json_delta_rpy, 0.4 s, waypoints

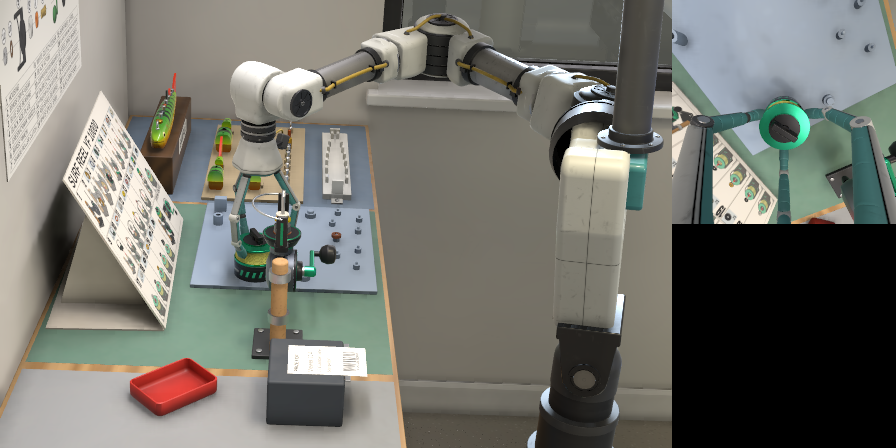R 600 -170 66, 0 0 -100, -73 68 0, 65, tips 0 -38 199, 34 20 199, -34 20 199. Camera 12 1514 951, 23 -88 -43, -96 -28 5

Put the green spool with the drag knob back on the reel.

{"arm": {"position": {"x": -0.7, "y": -0.5, "z": 9.4}, "rotation": {"roll": 0.1, "pitch": 0.2, "yaw": 0.2}, "grip": 0.29, "thumb": {"thumb_x": 0.0, "thumb_y": 14.1, "thumb_z": -2.8}, "index": {"index_x": -20.0, "index_y": -13.1, "index_z": -5.0}, "middle": {"middle_x": 20.0, "middle_y": -11.0, "middle_z": -4.0}}}
